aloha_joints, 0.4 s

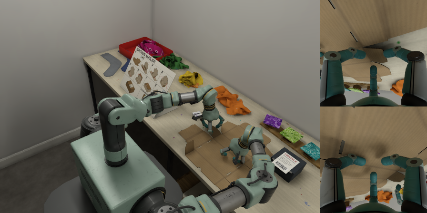R joints 82 14 -92 59 -105 77 111, 645 -15 14, 8 35 -93, -1 94 35, 40, tips 0 -28 132, 24 14 133, -24 14 133. L joints 75 20 -64 54 -139 101 96, 686 153 35, 14 -22 -97, -12 96 -23, 43, tips 0 33 134, 24 -14 133, -24 -14 133. Torso joints 322. Base. Camera -150 -433 984, 48 61 -63, 80 -60 3
[1.304, 0.345, -1.119, 0.947, -2.420, 1.759, 1.682, 0.31, 0.000, 0.033, 0.134, 0.024, -0.014, 0.133, -0.024, -0.014, 0.133, 1.436, 0.241, -1.599, 1.029, -1.830, 1.341, 1.933, 0.28, 0.000, -0.028, 0.132, 0.024, 0.014, 0.133, -0.024, 0.014, 0.133, 0.322, 0.000, 0.000, 0.000]

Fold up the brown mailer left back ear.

[1.349, 0.278, -1.131, 0.929, -2.421, 1.792, 1.721, 0.25, 0.000, 0.021, 0.130, 0.024, -0.014, 0.132, -0.024, -0.014, 0.132, 1.408, 0.242, -1.582, 1.005, -1.809, 1.322, 1.899, 0.30, 0.000, -0.032, 0.135, 0.025, 0.014, 0.133, -0.024, 0.014, 0.133, 0.322, 0.000, 0.000, -0.001]
